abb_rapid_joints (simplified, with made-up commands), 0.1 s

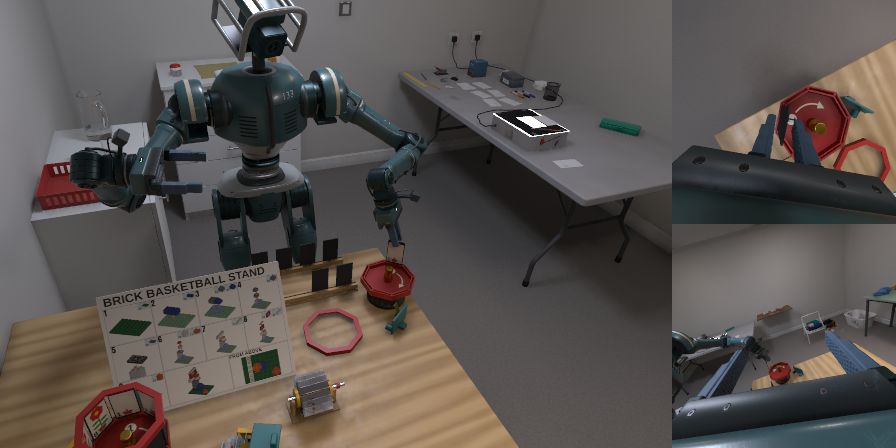R joints 58 38 -6 75 -63 88 -44, 542 -254 1313, 21 97 -7, 97 -22 -5, 110. L joints 37 53 -49 115 -138 99 96, 436 302 928, 23 25 -94, 75 -66 1, 24. Torso joints 473. Base. Camera 1436 -318 1789, -76 32 -57, 36 93 3
T_ROB_R: MoveAbsJ [58.2,38.4,-6.0,75.1,-62.7,88.2,-44.3], v10, fine, tool0;
T_ROB_R: g_MoveTo 110.0;
T_ROB_L: MoveAbsJ [37.1,52.5,-49.3,115.1,-138.4,99.3,95.6], v10, fine, tool0;
T_ROB_L: g_MoveTo 24.0;
Set_torso [473.0];
Set_base [0.0,0.0,0.0];

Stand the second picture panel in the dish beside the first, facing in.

T_ROB_R: MoveAbsJ [58.2,38.5,-6.0,75.2,-62.7,88.2,-44.3], v10, fine, tool0;
T_ROB_L: MoveAbsJ [40.1,53.8,-47.9,120.1,-134.3,102.8,91.8], v300, fine, tool0;
Set_base [0.0,0.1,0.0];
